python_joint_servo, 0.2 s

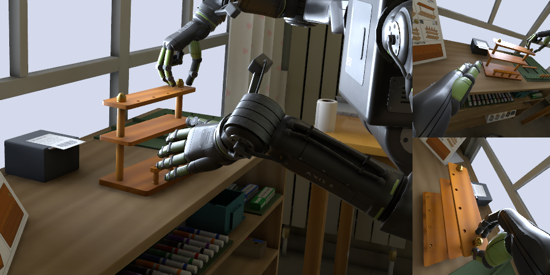R joints 79 76 -73 124 73 -65 30, 436 -272 197, -1 -1 -100, 94 35 -2, 26, tips 15 26 124, 24 67 125, 6 68 125, -10 41 62, -22 40 55. L joints -6 49 11 121 102 -72 19, 335 201 158, -34 -75 -57, -93 37 7, 29, tips 56 -104 74, 27 -143 96, 4 -153 102, -18 -147 95, -40 -123 85. Torso joints 396. Base. Camera 372 1246 469, 0 -97 -26, -100 -1 6
right.servo_j([1.375, 1.325, -1.277, 2.166, 1.278, -1.130, 0.528])
right.gripper.move(0.026)
right.move_thumb(0.015, 0.026, 0.124)
right.move_index(0.024, 0.067, 0.125)
right.move_middle(0.006, 0.068, 0.125)
right.move_ring(-0.010, 0.041, 0.062)
right.move_little(-0.022, 0.040, 0.055)
left.servo_j([-0.106, 0.859, 0.191, 2.107, 1.772, -1.263, 0.332])
left.gripper.move(0.029)
left.move_thumb(0.056, -0.104, 0.074)
left.move_index(0.027, -0.143, 0.096)
left.move_middle(0.004, -0.153, 0.102)
left.move_ring(-0.018, -0.147, 0.095)
left.move_little(-0.040, -0.123, 0.085)
torso.move(0.396)
base.move(0.000, 0.000, 0.000)

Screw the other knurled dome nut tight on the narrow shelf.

right.servo_j([1.351, 1.329, -1.252, 2.023, 1.603, -1.052, -0.053])
right.move_thumb(0.015, 0.027, 0.124)
right.move_middle(0.006, 0.067, 0.125)
right.move_ring(-0.010, 0.041, 0.064)
right.move_little(-0.021, 0.040, 0.057)
left.move_thumb(0.056, -0.104, 0.075)
left.move_index(0.027, -0.143, 0.097)
left.move_ring(-0.018, -0.146, 0.096)
left.move_little(-0.040, -0.124, 0.084)
